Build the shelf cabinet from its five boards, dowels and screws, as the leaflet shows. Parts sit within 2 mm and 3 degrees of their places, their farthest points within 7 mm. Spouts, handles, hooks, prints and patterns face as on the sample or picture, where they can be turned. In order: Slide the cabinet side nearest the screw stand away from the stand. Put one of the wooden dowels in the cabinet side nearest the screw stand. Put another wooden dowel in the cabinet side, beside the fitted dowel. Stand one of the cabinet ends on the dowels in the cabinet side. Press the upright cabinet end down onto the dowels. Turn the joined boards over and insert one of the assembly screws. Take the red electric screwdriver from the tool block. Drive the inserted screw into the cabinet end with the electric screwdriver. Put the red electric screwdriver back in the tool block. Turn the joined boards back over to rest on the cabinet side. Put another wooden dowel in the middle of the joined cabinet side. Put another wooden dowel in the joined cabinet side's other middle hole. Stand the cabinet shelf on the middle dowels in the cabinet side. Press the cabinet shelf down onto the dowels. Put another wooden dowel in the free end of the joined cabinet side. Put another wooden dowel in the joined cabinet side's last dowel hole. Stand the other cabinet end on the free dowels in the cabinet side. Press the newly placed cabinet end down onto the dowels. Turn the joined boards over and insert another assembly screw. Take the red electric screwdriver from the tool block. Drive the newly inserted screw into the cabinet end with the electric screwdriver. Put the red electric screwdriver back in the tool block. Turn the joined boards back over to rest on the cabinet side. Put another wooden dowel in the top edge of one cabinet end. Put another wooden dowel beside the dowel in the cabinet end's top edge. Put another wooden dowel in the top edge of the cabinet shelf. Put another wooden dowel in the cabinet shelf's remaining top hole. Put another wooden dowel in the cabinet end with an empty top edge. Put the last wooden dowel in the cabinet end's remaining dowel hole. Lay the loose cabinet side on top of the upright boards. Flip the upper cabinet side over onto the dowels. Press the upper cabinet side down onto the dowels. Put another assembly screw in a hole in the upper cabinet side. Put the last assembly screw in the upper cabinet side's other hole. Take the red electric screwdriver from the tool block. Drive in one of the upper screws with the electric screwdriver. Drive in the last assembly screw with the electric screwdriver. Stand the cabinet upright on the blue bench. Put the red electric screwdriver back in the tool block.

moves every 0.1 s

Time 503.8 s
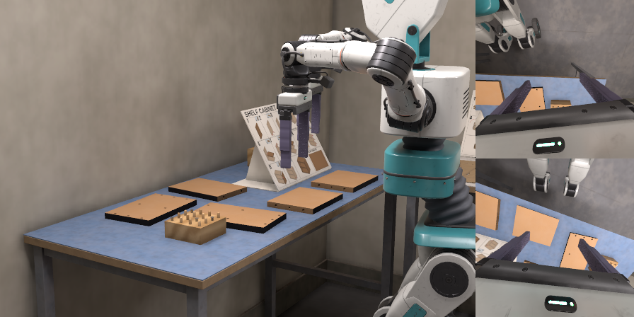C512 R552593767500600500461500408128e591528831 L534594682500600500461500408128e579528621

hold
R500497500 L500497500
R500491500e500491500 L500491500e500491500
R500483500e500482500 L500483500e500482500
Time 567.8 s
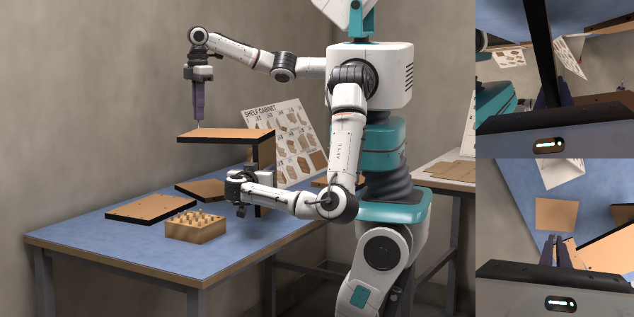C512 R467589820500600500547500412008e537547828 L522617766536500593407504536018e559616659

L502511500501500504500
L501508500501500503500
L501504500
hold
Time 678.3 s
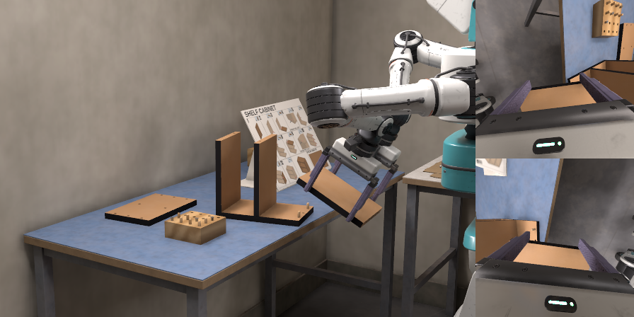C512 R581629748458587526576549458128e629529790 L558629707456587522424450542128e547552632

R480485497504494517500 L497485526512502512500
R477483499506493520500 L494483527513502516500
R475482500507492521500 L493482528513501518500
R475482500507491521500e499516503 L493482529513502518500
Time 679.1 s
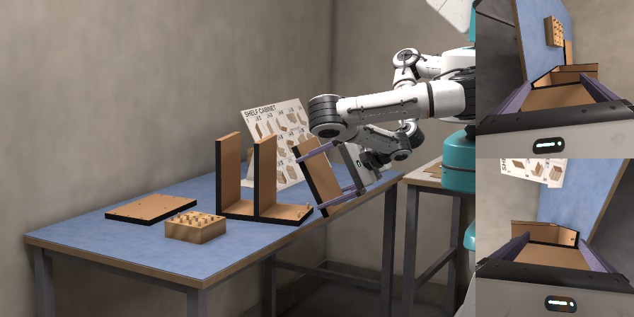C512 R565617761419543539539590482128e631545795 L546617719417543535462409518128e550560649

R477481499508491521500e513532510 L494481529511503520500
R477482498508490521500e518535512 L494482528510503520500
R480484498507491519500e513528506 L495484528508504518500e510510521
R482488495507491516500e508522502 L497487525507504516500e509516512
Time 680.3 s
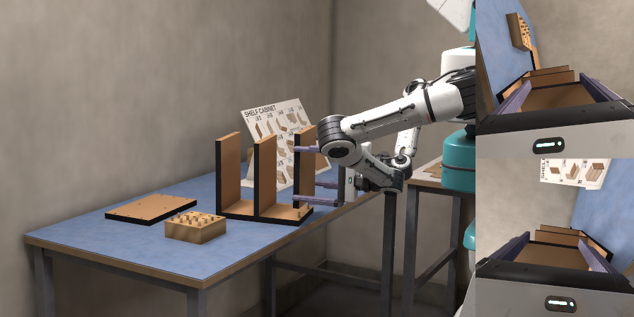C512 R554612771408500538500600500128e642567799 L538612728406499535501400500128e557574657

R494507481501492499500e504509499 L507506512500504500500e504511498
R494507481e503508499 L507506512e504510499
R495507481e501508498 L507506513500504500500e504509500
R496508482e502509498 L507507513e505509500
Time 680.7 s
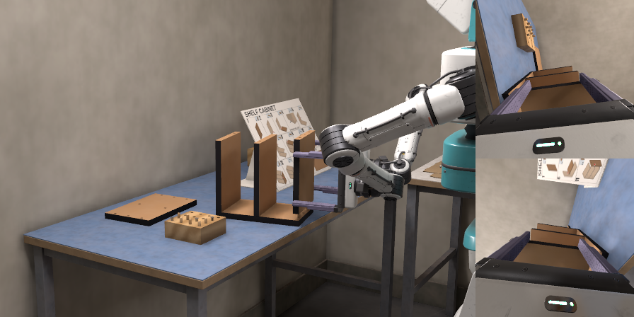C512 R553616771407500537500600500128e644571799 L538617727406500533500400500128e559580655

R496508482501493500500e502509497 L507506514e504508500
R496508482e501508497 L507507514e504507499
R496506482e500505498 Le502504500
hold
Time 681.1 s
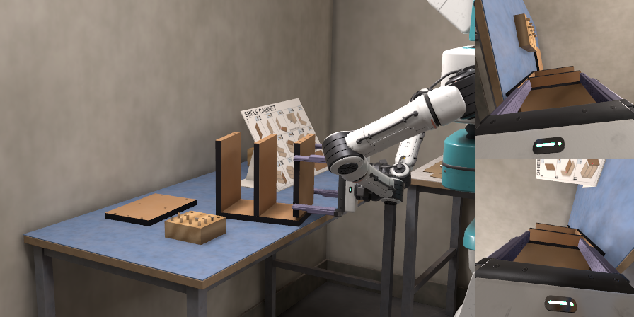C512 R554618771407499536499600501128e646574799 L538619727406499533501400499128e560583654

hold
hold
R498503488501495499500 L504502508500505499460e500503495
R499502494 L501502502500504499460e500507487
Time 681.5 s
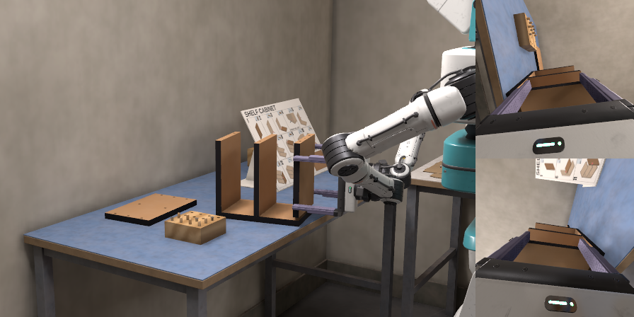C512 R554619771407500536500600500128e646575799 L538619727406500534500400499128e560584653

R501501500500497499500 L499501495500502499460e501509483
R503496507 L497498490500500500500e501509480
R506492511501500500500 L495490489500499501460e500506482
R509487511 L497481494500499500460e498503484
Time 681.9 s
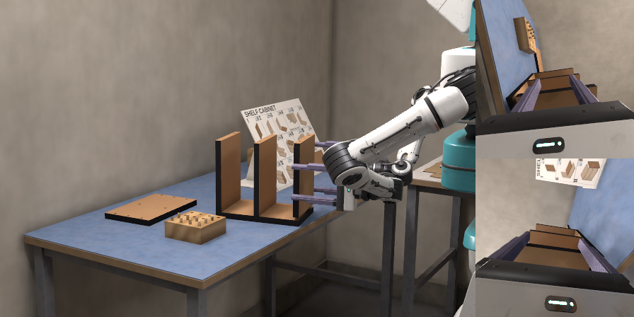C512 R555617773406500534500600501128e649572802 L536616724406500535500400500065e560587645

R515477511500500500500 L499466497500500500460e498501482
R518469511e526483517 L500453498500501500460e499501480
R516471509e528490514 L500443499500501501465e501504481
R511480507e521494509 L499441499500501501500e504508485
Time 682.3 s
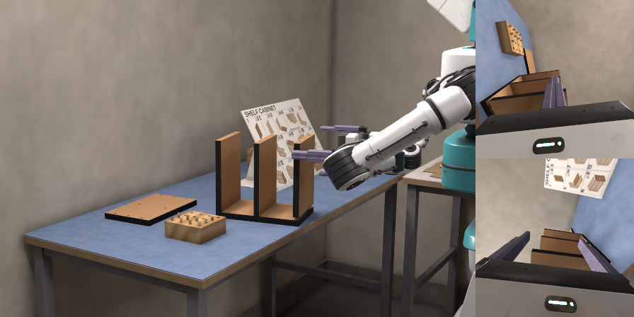C512 R562606777406501534501600500128e659566808 L536598723406501535499400500000e559588637

R505489504 L499447500e503505494
L500458503
L502474515
L505489527
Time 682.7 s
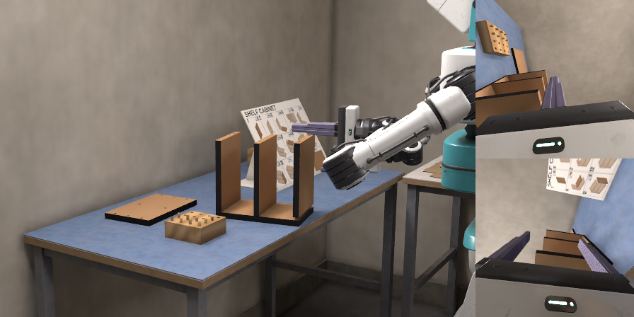C512 R563603778406500534501600501128e662565809 L537579726407501536499400500000e560588639

L508497541
L510500550
L510503546e513499541
L507506535e510498530
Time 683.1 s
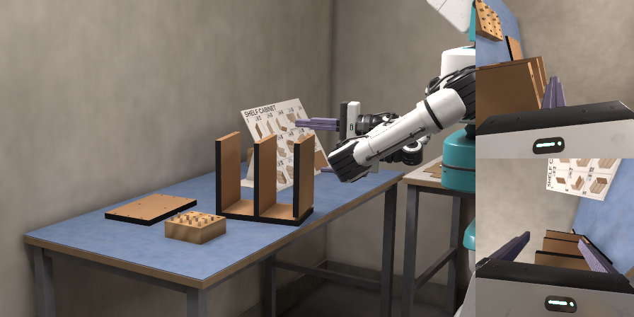C512 R563604778406500534500600500128e662565809 L541579747406500535500400500000e565589657

L504513520
L502519508500501500500
L501519502
L500517500
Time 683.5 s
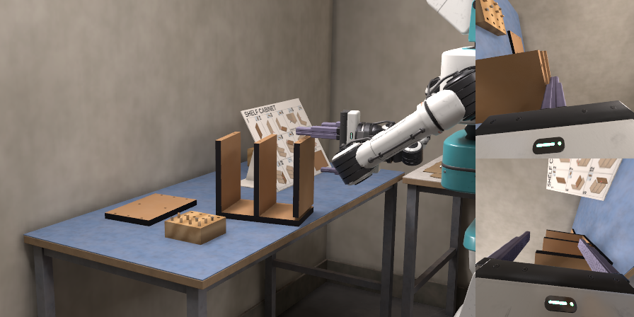C512 R563604778406500534500600501128e662565809 L542587750407500536500400500000e568591661

L500516500
L500515500
L500518500
L499524500
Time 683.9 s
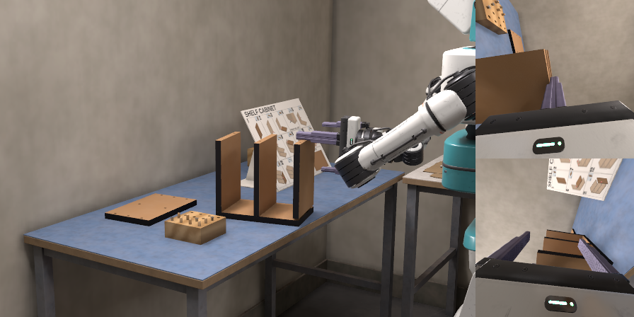C512 R564603778406500534500600501128e662565809 L542589751407497536503400498000e569593660

L499527499
L499530499
L499529499
hold
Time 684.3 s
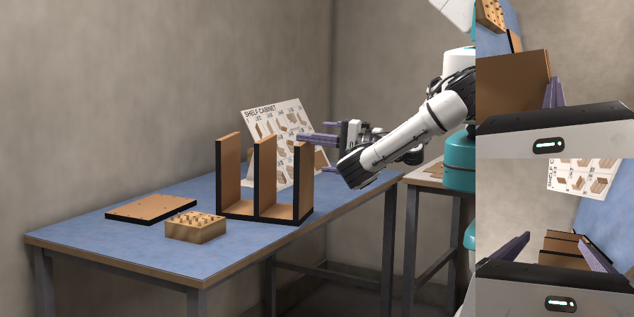C512 R564603778406500534500600501128e662565809 L542590751407494536505400497000e570594660

hold
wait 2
R496502502
R495503503
hold
